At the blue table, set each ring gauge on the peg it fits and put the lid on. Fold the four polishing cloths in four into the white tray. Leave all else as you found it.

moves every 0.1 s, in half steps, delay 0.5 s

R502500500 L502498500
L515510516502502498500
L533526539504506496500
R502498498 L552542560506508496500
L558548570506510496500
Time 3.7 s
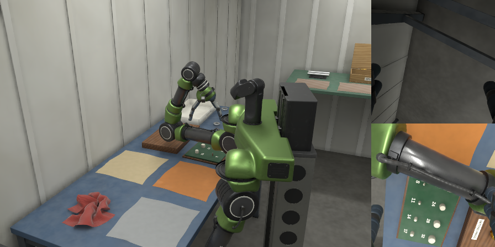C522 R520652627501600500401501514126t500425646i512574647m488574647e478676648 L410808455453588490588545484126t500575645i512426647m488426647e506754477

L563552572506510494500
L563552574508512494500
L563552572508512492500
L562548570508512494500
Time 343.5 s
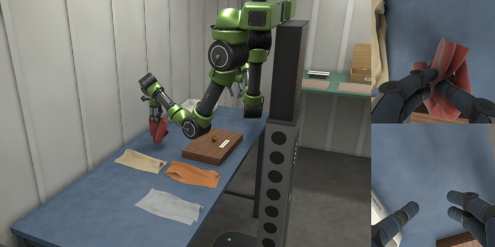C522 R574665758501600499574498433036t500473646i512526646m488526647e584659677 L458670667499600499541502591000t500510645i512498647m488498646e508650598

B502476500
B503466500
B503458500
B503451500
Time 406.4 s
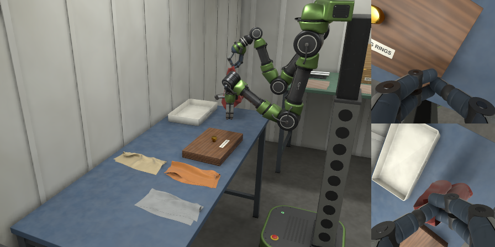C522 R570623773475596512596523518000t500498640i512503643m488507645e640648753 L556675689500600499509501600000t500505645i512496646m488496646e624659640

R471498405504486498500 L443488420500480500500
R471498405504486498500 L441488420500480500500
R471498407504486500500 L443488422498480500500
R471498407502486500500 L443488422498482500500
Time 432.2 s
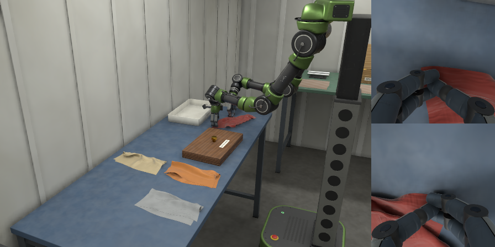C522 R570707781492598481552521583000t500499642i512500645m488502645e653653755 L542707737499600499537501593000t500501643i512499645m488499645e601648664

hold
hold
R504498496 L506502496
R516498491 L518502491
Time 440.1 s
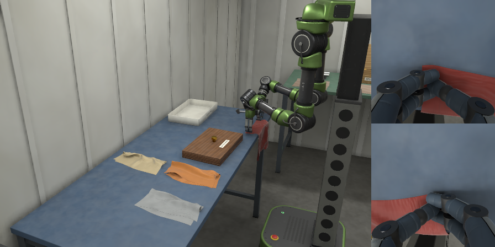C522 R613707764492598481551520583000t500499642i512500645m488502645e687659728 L589707715500600499538501592000t500501643i512499645m488499645e636660633

R466500513 L466502513
R466500513 L466502513
R467500515 L468502513
R467500515 L468502513
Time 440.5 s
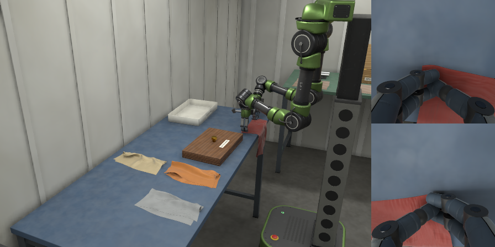C522 R607707767492598481552520583000t500499642i512500645m488502645e683660733 L583707718500600499538501592000t500501643i512499645m488500645e633660637

R467500515 L468502513
R466500513 L466502513
R464498513 L466502513
R462500513 L464502513
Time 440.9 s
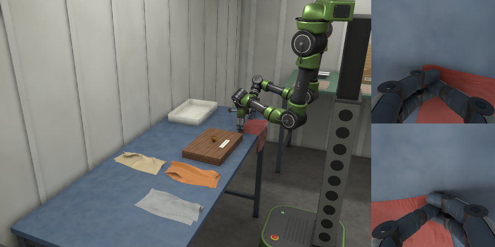C522 R601707769492598481551520583000t500499642i512500645m488502645e678660737 L578707721500600499538501592000t500501643i512499645m488499645e629659641

R461500517 L462502513
R461500517 L461502515
R459498517 L459502515
R457498518 L459502517
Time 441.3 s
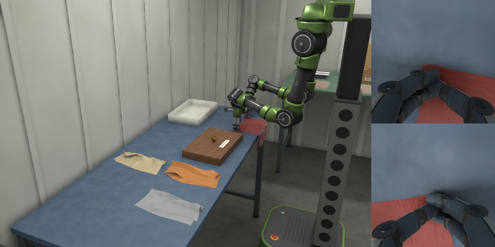C522 R595707772492598481552520583000t500499642i512500645m488502645e674659741 L572707723500600499538501592000t500501643i512500645m488499645e625658645

R457498518 L459502517
R457500520 L459502517
R457498520 L459502517
R457498520 L459502515
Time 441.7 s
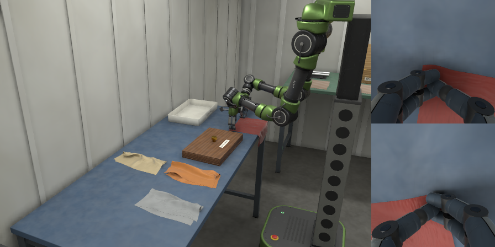C522 R588707775492598481552520583000t500499642i512500645m488501645e668658745 L566707726500600499538501592000t500501643i512500645m488499645e620657649

R457500518 L459502515
R457498518 L457502516
R457498518 L457502516
R457498518 L459502517
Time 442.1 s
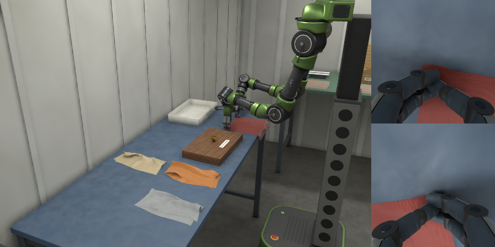C522 R580707779492598481552520583000t500499642i512500645m488501645e662656750 L559707729500600499538501592000t500501643i512500645m488499645e614655654

R459498517 L461502515
R472498511 L472502511
hold
R498500500
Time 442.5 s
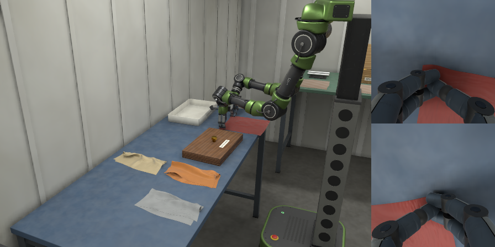C522 R573707782492598481552520583000t500499642i512500645m488501645e655654755 L551707733500600499538501592000t500501643i512500645m488499645e609653659

hold
hold
hold
hold
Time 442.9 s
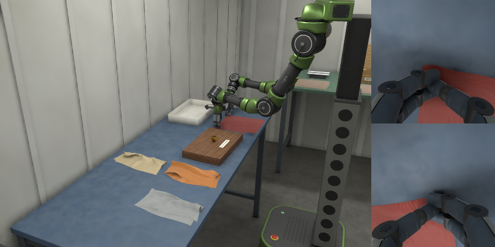C522 R566707786492598481552520583000t500499642i512500645m488501645e648650759 L545707736500600499538501592000t500501643i512500645m488499645e603649663

hold
hold
hold
hold
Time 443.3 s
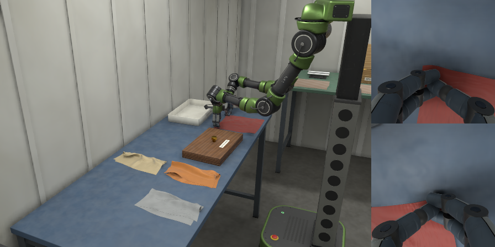C522 R565707786492598481552520583000t500499642i512500645m488501645e648650759 L544707736499600499538501592000t500501643i512500645m488499645e602649663

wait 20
R502486498 L502492496
R502476498 L502480496
R506468492 L502470496
R512468486i500488494 L502468494
R521470471504500498500t500508496i500493496m500493496 L506472490t500491495i500507496m500507496
R531472459506500498500t500498501i500502500m500501500 L506476486t500501500i500499499m500499499
R540476445508500496500t500485503i500514502m500513502 L507480484t500514502i500487501m500487501
R546478436510500496500t500489503i500509502m500508502 L507482482500502500500t500509502i500492501m500492501
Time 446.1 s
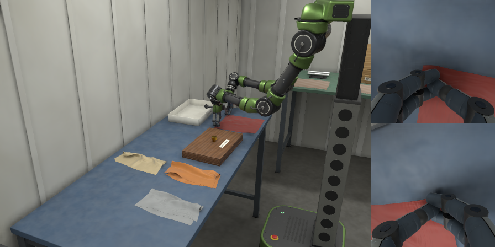C522 R565705786492598481552520583000t500499642i512500645m488501645e648650759 L544705736500600499538501592000t500501643i512499645m488499645e603649663

R550480432510500496500t500483502i500516501m500515501 L507482482t500516503i500485502m500485502
R550480432510500496500t500494501i500506500m500505500 L509484480t500506501i500493501m500493501
R550482432508500496500t500489500i500511500m500511500 L509484482t500511501i500489501m500489501
R550480432508500496500t500496500i500505500m500504500 L509484482t500503500i500496500m500496500
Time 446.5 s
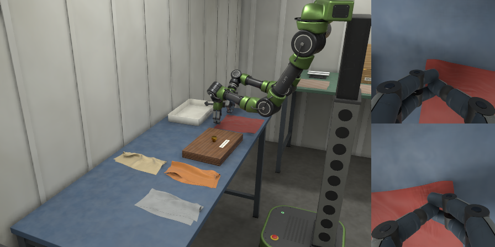C522 R569700781492598484552518584000t500498643i512502645m488503646e652652756 L545700734499600499538501592000t500503643i512498645m488498645e603650662

R550480432508500496500t500491500i500510500m500510500 L507482482t500509500i500491500m500491500
R550480432510500496500t500497501i500504500m500504500 L507482482t500503500i500497500m500497500
R550482432510500496500t500491500i500509500m500509500 L509484480t500509500i500491500m500491500
R550482432510500496500t500496500i500503500m500504500 L509484480500502500500t500503500i500497500m500497500
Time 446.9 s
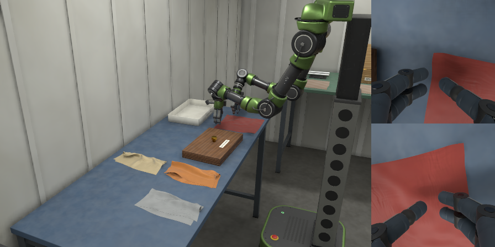C522 R577697770495599490552512585015t500483645i512515647m488515647e661657747 L546698731499600499539501592015t500517645i512485647m488485647e605651660

R546482430508500496500t500491500i500509500m500509500 L509484480t500509500i500491500m500491500
R539484427508498496500t500497500i500503500m500503500 L507482482t500503500i500497500m500497500
R529488421t500492500i500508500m500508500 L509484482t500509500i500491500m500491500
R519490415502494498500t500497500i500503500m500503500 L507484482t500503500i500497500m500497500
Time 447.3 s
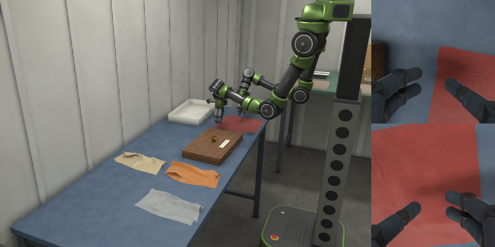C522 R585693758497600495553505585031t500475646i512524647m488523647e670659740 L547695728499600499539501592029t500524646i512478647m488478647e606652658

R509494412500494498500t500492500i500509500m500509500 L509484482t500509500i500491500m500491500
R501494408500492500500t500497500i500504500m500504500 L507482482t500503500i500497500m500497500
R497496406500494500500t500492500i500509500m500509500 L509484482500502500500t500508500i500491500m500491500
R497496404498492500500t500497500i500503500m500503500 L509484482t500503500i500496500m500496500
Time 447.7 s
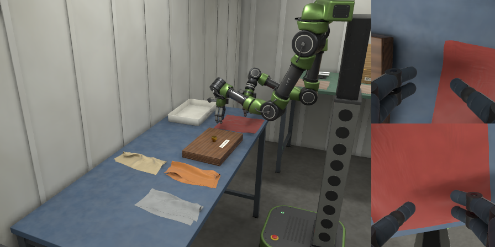C522 R593690746500600501552499585045t500468646i512531647m488530647e679660735 L548692725499600499540501592043t500531646i512471647m488471647e607653657

R497498404498494500500t500491500i500508500m500508500 L509484482t500509500i500491500m500491500
R497498404498492500500t500496500i500503500m500503500 L509482482t500503500i500496500m500496500
R497498404t500492500i500509500m500509500 L509484480t500509500i500491500m500491500
R495496406498492500500t500497500i500504500m500504500 L509484482t500504500i500496500m500496500
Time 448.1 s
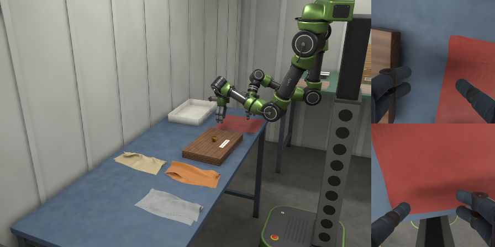C522 R594689731501600502549498587058t500462646i512537647m488537647e683660734 L549689722499600499540501592057t500538646i512464647m488464647e609654655

R497496406498492500500t500492500i500509500m500509500 L507484482t500509500i500491500m500491500
R497496410 L507484482
R500498436498496500500 Li500495499
L506494494
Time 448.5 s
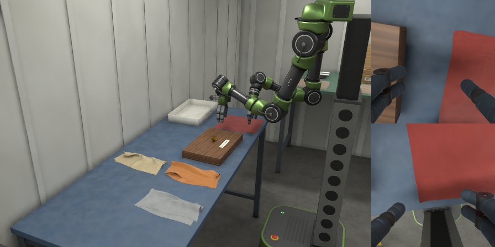C522 R593689715501600502545498589072t500455646i512544647m488544647e683660735 L551687719499600499540501591071t500545646i512457647m488457647e610654653

R502498492
L502498500
R502498500500500502500 L502498500
R502500500 L502498500500502500500
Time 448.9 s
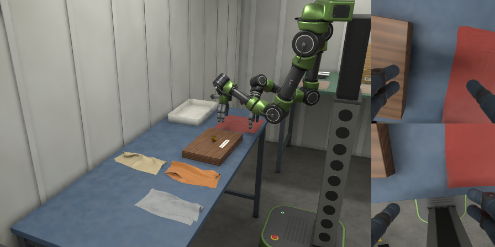C522 R592689699501600502542498591088t500447646i512552647m488552647e678660734 L552684716499600499540501591088t500553646i512448647m488448647e611655652

hold
hold
hold
hold
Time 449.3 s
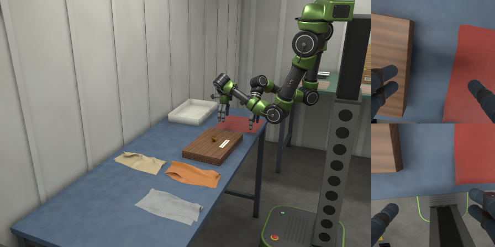C522 R591689697501600501541499591090t500446646i512553647m488553647e677660734 L552684716499600499540501591090t500554646i512447646m488447647e611655652

hold
R502498502
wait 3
B500499500
B502492500
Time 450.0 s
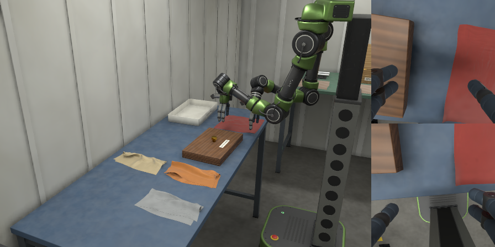C522 R591689697500600501541499591090t500446646i512553647m488553647e678660734 L552684716499600499541501591090t500554646i512447646m488447647e611655652

B505479500
R504500504 B508464500
B510451500
B512443500
L504498508 B513440500
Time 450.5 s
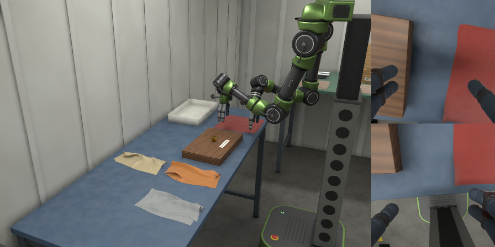C522 R591689697500600501541499591090t500446646i512553647m488553647e678660734 L552684716499600499541501591090t500554646i512447646m488447647e611655652

B512443500
B511450500
B509461500
B506475500
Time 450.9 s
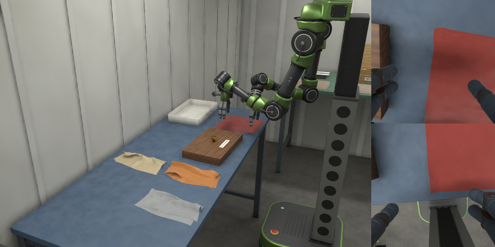C522 R595689713500600502541498591090t500446646i512553647m488553647e681660747 L555684731500600499541501591090t500554646i512447646m488447647e614655665

B502489500
hold
hold
hold
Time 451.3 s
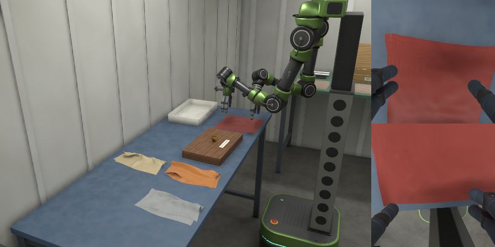C522 R600689737500600501541499591090t500446646i512553647m488553647e686660770 L561684756499600498541502591090t500554646i512447646m488447647e619655689

hold
hold
hold
hold
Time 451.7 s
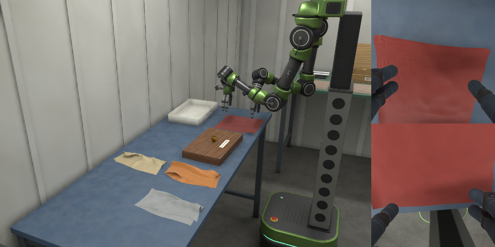C522 R601689740500600501541499591090t500446646i512553647m488553647e687660777 L562684759499600499541501591090t500554646i512447646m488447647e621655695

hold
R502502498 L502502496
R502514498 L502516498
R502528498 L502534498
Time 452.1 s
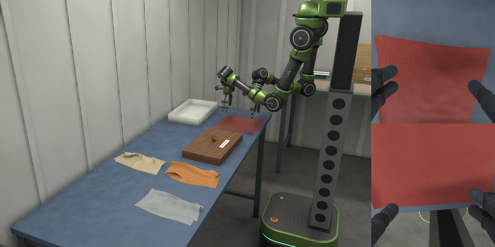C522 R601689740500600501541499591090t500446646i512553647m488553647e687660777 L562684759499600499541501591090t500554646i512447646m488447647e621655695

R502540498500502500500 L502546498500502500500
R502544496 L502550496
R500544496 L502550494
R500542496 L502550494
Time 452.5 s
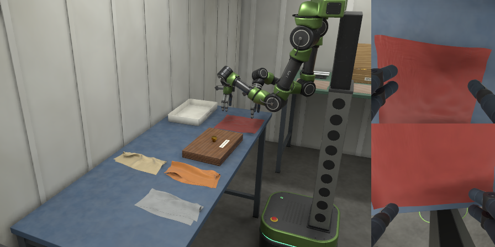C522 R601689740500600501541499591090t500446646i512553647m488553647e687660777 L562684759499600499541501591090t500554646i512447646m488447647e621655695

R502538496500502500500 L502550496
R502534496 L502548496500502500500
R502528498 L502540498
R502522498 L504534498
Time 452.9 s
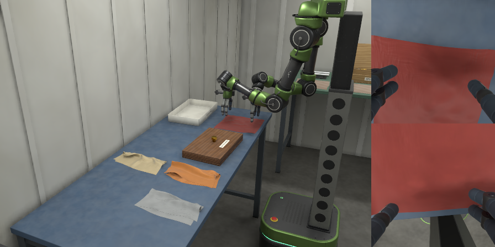C522 R601696740501600501542498591090t500446646i512553647m488553647e689660777 L562692759500600499542501591090t500554646i512447646m488447647e622655694

R502516500 L502524498
R502512498 L502518498
R502510500 L502514498
R502510500 L502512500
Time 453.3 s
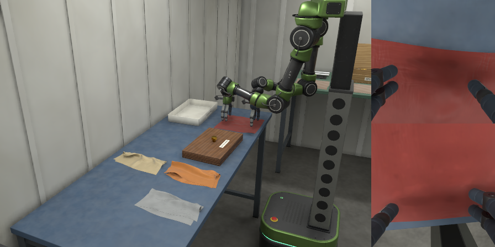C522 R601702739501600502543498590090t500446646i512553647m488553647e690660778 L562701758500600499543501590090t500554646i512447646m488447647e624656693

L502508500
R502504500
hold
hold
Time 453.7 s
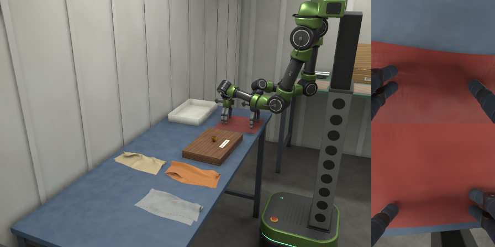C522 R601705739501600501543498590090t500446646i512553647m488553647e690660778 L562705758500600499543501590090t500554646i512447646m488447647e624656692

hold
Rt500505500i500496500m500496500 Lt500496499i500506500m500504499
hold
Lt500495500m500504500
Rt500505500i500496500m500496500 Lt500494500i500506500m500506500
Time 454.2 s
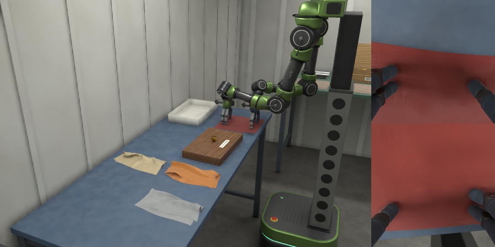C522 R601707739501600501543498590090t500446646i512553647m488553647e691660778 L562706758500600499543501590090t500554646i512447646m488447647e624656692

Rt500505500i500496500m500496500 Lt500494500m500506500
Rt500505500i500496500m500496500 Lt500494500i500506500
Rt500505500i500496500m500496500 Lt500494500i500505500m500505500
Rt500505500i500496500m500496500 Lt500494500i500505500m500505500
Rt500505500i500496500m500495500 Lt500494500i500505500m500505500
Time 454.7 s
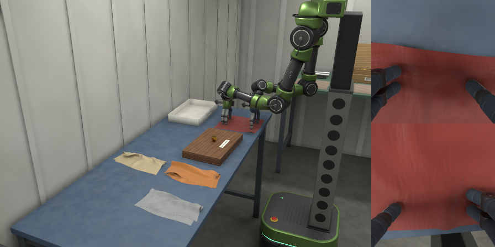C522 R601707739501600501543498590083t500450646i512550647m488550647e691660778 L562706758500600499543501590082t500551645i512452646m488451646e624656692

Rt500505500i500495500m500495500 Lt500495500i500505500m500505500
Rt500505500i500495500m500495500 Lt500495500i500505500m500505500
Rt500505500i500495500m500495500 Lt500495500i500505500m500505500
Rt500505500i500495500m500495500 Lt500495500i500505500m500505500
